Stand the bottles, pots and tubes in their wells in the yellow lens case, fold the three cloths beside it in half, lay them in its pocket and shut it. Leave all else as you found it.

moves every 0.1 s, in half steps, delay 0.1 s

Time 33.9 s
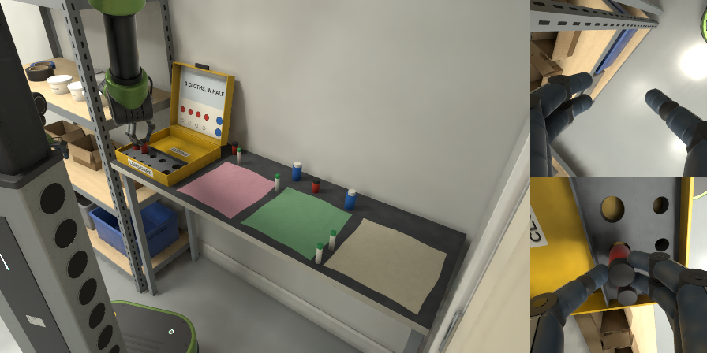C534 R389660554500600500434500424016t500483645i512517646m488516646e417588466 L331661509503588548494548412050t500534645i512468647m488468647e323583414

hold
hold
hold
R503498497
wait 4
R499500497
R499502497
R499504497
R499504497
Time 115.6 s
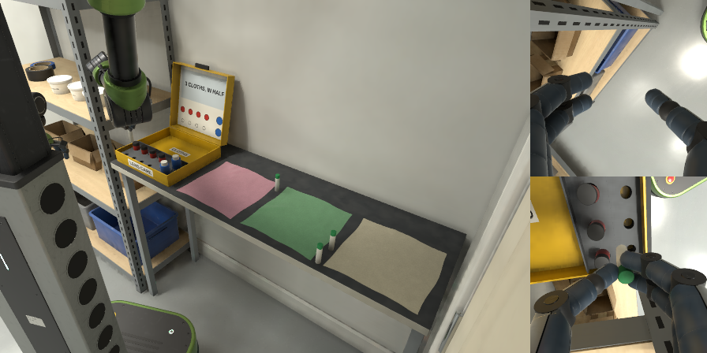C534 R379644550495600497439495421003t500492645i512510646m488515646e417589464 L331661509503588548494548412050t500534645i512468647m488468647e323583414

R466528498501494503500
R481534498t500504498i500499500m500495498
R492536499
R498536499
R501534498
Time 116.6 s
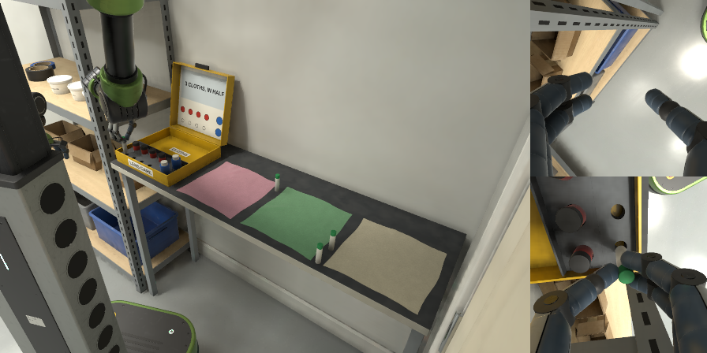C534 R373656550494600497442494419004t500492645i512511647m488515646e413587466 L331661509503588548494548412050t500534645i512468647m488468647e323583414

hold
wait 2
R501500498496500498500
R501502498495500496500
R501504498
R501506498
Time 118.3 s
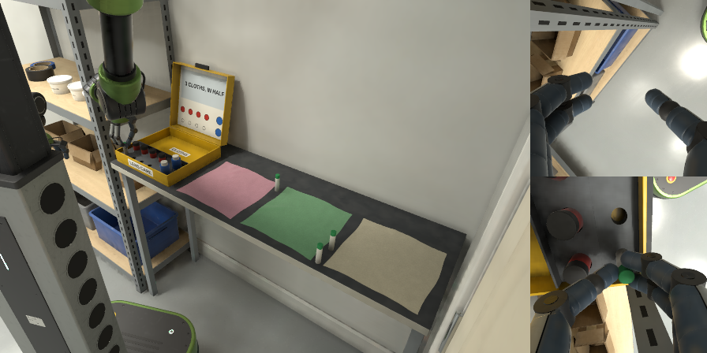C534 R373662551496600495442493419004t500492645i512511647m488515646e412586469 L331661509503588548494548412050t500534645i512468647m488468647e323583414

R501508498
R502504496
hold
Ri500497499m500493498
R501498498t500505498i500496499
hold
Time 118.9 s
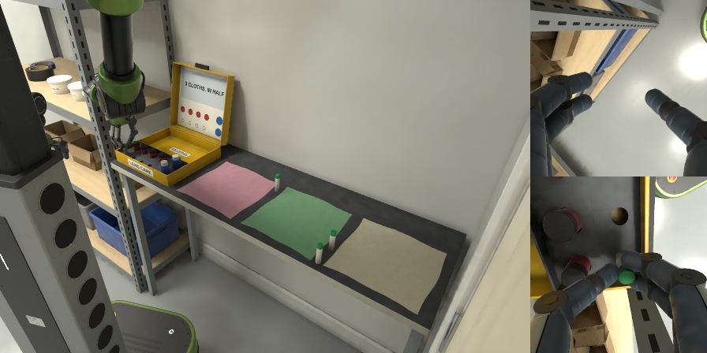C534 R373663551495600495442494419003t500492645i512510646m488515646e412586469 L331661508503588548494548412050t500534645i512468647m488468647e323583414

Ri500497499
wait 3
R502500496t500504498i500498499m500495498
Rt500501500i500499500m500498500
Rt500499500i500501500m500501500
Rt500498500i500502500m500502500
Rt500497500i500504500m500503500
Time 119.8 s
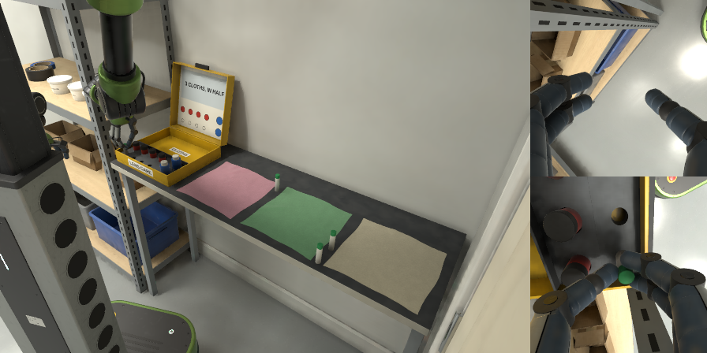C534 R373663551495600495442493419005t500491645i512510647m488516646e412586469 L331661509503588548494548412050t500534645i512468647m488468647e323583414

Rt500496500i500505500m500504500
Rt500486500i500513500m500512500
Ri500510500m500509500
Rm500504500
Rm500498500
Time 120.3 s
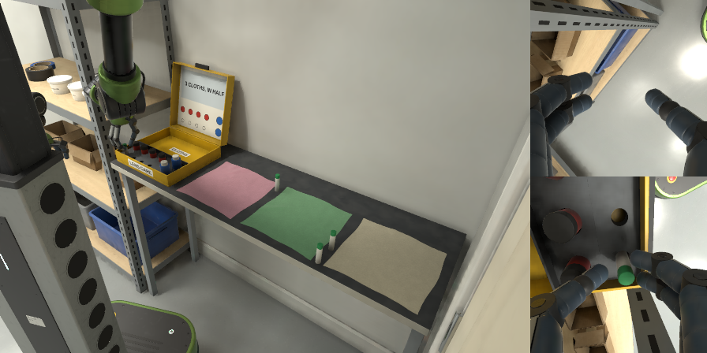C534 R373663551495600495442493419027t500479645i512521647m488526647e412586469 L331661509503588548494548412050t500534645i512468647m488468647e323583414

Rm500497500
R501496498
hold
R501492498
R502488496
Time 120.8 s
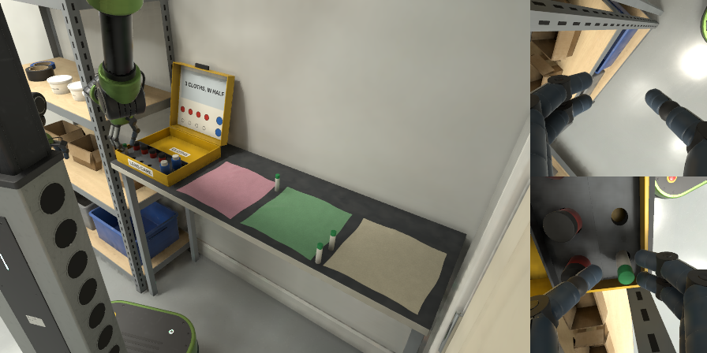C534 R373663551495600495442493419031t500476645i512523647m488524646e412586469 L331661509503588548494548412050t500534645i512468647m488468647e323583414

R501480498
R501472498
R503462497
R508456497500502500500
R519452493500504500500
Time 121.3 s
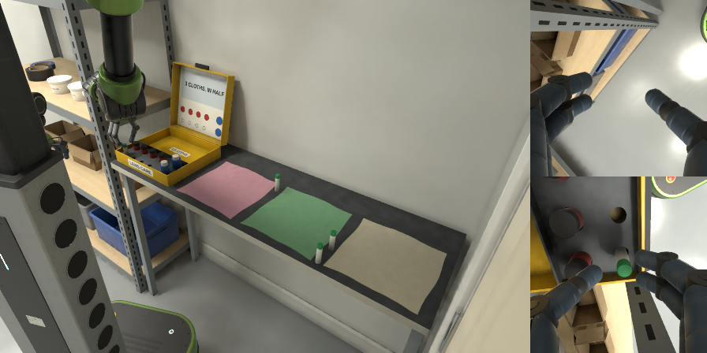C534 R373659550495600495442493419031t500476645i512523647m488524646e412586468 L331661509503588548494548412050t500534645i512468647m488468647e323583414

R532454488500506500500
R553462480500508500500
R572470473500512500500
R593480465501516498500
R610488462501520498500
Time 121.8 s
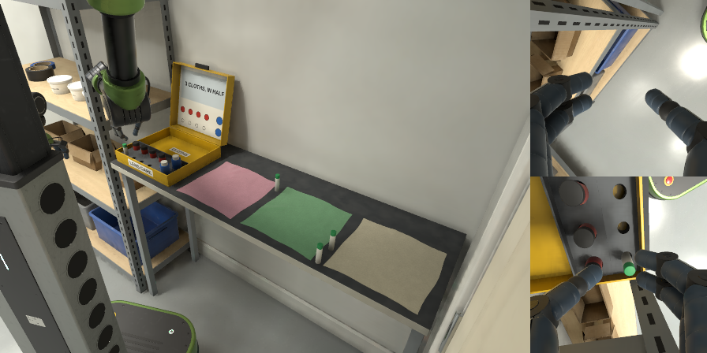C534 R380651548495600496438494422031t500476645i512523647m488524646e417589463 L331661509503588548494548412050t500534645i512468647m488468647e323583414

R621496456501522498500
R626498454501522498500
R629500453501522498500
R631500454501522498500
R631502454501522498500
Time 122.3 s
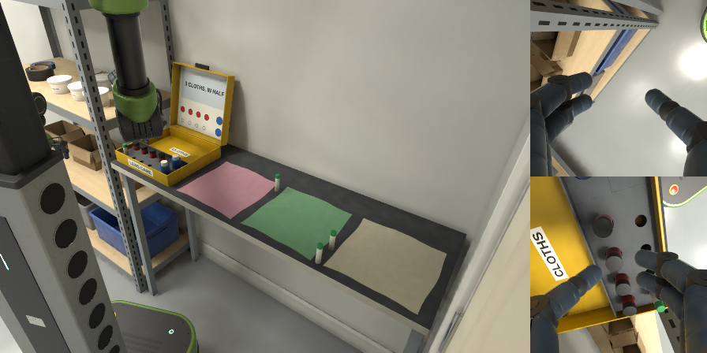C534 R404650540495600497427494431031t500476645i512523647m488524646e428594450 L331661509503588548494548412050t500534645i512468647m488468647e323583414

R631502454501524498500
R629502453500524496500
R628500455500524496500
R628500455500522496500
R628500455502522496500
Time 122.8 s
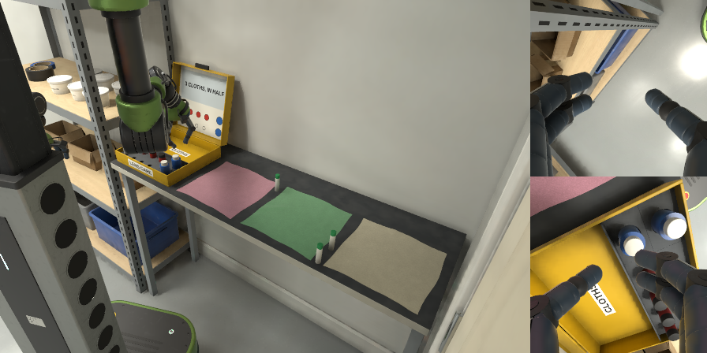C534 R431650532496600498417495444031t500476645i512523647m488524646e434595438 L331661508503588548494548412050t500534645i512468647m488468647e323583414

R631502454502522496500
R631502454502524496500
R631500454499524497500
R628500455499524497500
R628500455500522496500
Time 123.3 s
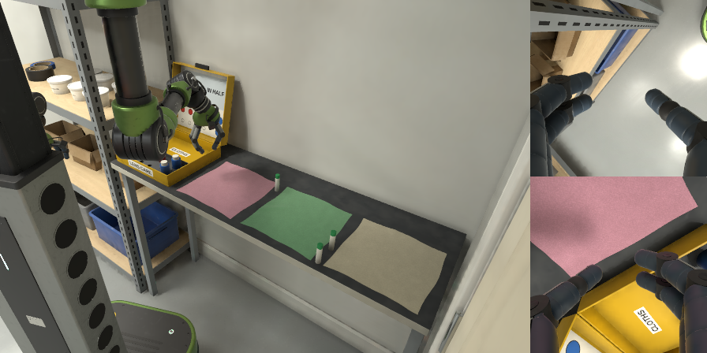C534 R457650523497600499409497458031t500476645i512523647m488524646e434595430 L331661508503588548494548412050t500534645i512468647m488468647e323583414

R628502455500522496500
R630502456500522496500
R630502456500522496500
R630500456500522496500
R630500456502522496500
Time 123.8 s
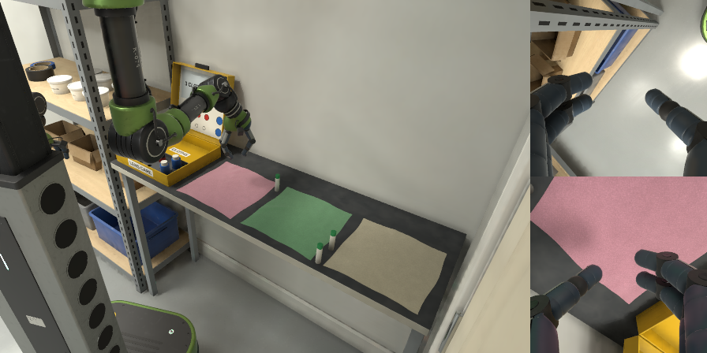C534 R486651513498600500403498475031t500476645i512523647m488524646e433595432 L331661508503588548494548412050t500534645i512468647m488468647e323583414

R625502458500522496500
R615506460499520497500
R598510468499518497500
R580516473499514497500
R557522480499512497500
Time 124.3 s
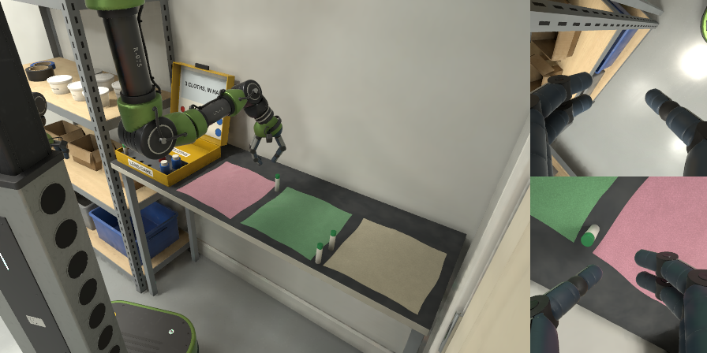C534 R508652506499600500401499487031t500476645i512523647m488524646e436595437 L331661508503588548494548412050t500534645i512468647m488468647e323583414

R540528485
R522534490
R509538495501502498500
R503538499
R500534500
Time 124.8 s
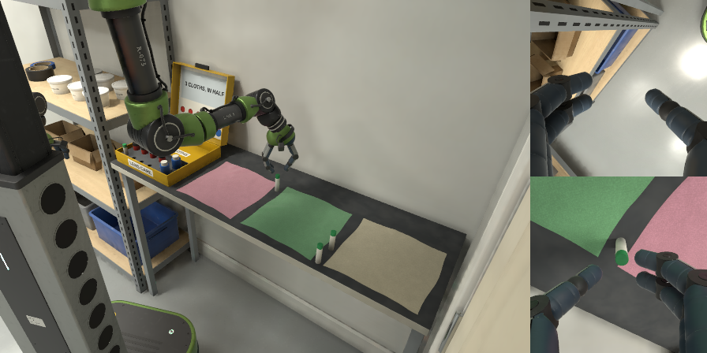C534 R516658503499600500400499493031t500476645i512523647m488524646e439595440 L331661508503588548494548412050t500534645i512468647m488468647e323583414

R498530499
R498524499
R498518499
hold
R500506500
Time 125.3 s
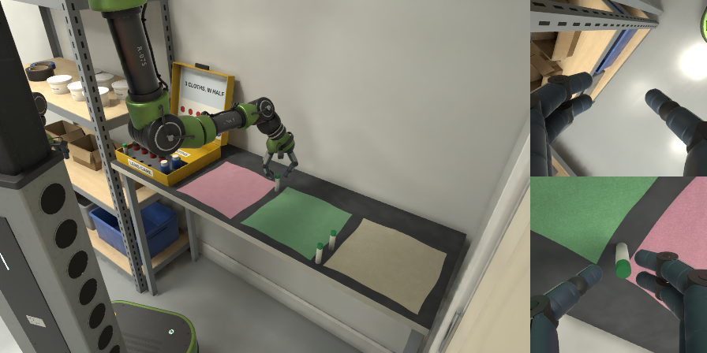C534 R516664504500600500400500493031t500476645i512523647m488524646e440595441 L331661508503588548494548412050t500534645i512468647m488468647e323583414

hold
R499500497
hold
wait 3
Rt500503500i500496500m500496500
Rt500504500i500495500m500495500
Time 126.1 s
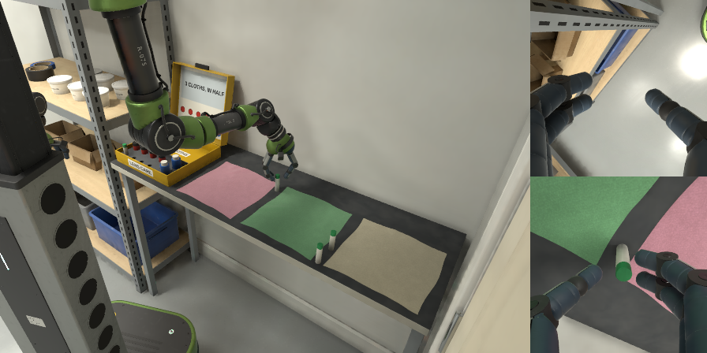C534 R516665504500600500400500493031t500476645i512523647m488524646e440595441 L331661508503588548494548412050t500534645i512468647m488468647e323583414

Ri500495500
Rt500504500i500495500m500495500
Rt500504500i500495500m500495500
Rt500504500i500495500m500495500
Rt500504500i500495500m500495500
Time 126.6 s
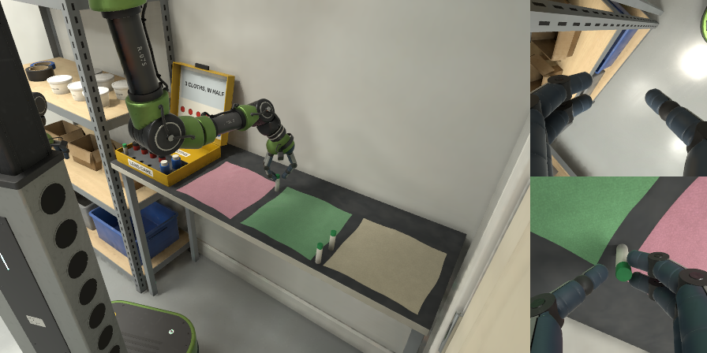C534 R516665504500600500400500493015t500483645i512515647m488515647e440595441 L331661508503588548494548412050t500534645i512468647m488468647e323583414

Rt500504500i500495500m500495500
Rt500504501i500495500m500495500
Rt500504501i500495500m500495500
Rt500499500i500494500m500498500
Rt500503498i500498499m500498499
